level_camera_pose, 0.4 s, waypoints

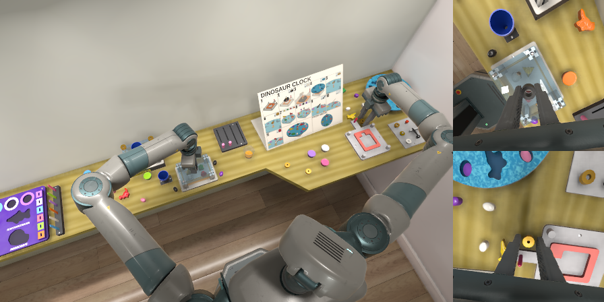R 613 1160 768, 0 100 0, 33 0 -94, 31. L -168 1108 510, 0 100 0, 2 0 100, 25. Base. Camera 2041, -3 88 47, 100 3 0
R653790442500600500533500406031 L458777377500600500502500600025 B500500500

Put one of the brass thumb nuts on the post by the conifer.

R653790442500600500533500406000 L458776377500600500502500600038
